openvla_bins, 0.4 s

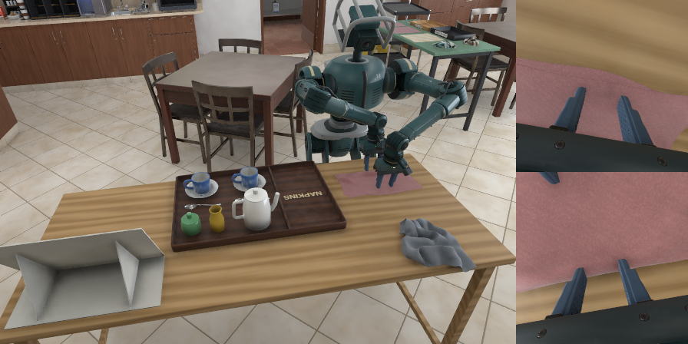R 491 -21 1482, 7 89 46, -99 12 -8, 43. L 507 48 1385, 2 76 65, -99 11 -10, 43. Base. Camera 863, -4 -83 -56

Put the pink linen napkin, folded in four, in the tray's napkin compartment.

127 131 129 128 128 128 100 128 130 129 128 128 128 99 128 128 128
